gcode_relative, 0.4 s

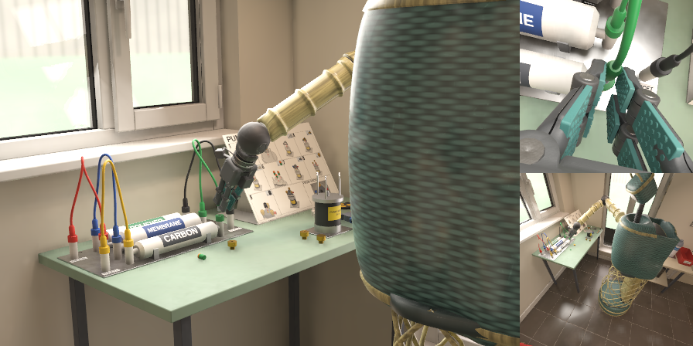R 765 -435 891, 54 -17 -82, -30 -95 0, 13. Base. Camera -200 1024 1316, 49 -85 -19, -87 -50 -2

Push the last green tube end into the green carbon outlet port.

G91 G1 X0.3 Y0.3 Z-15.5 A0.0 B0.0 C0.0 S0.3
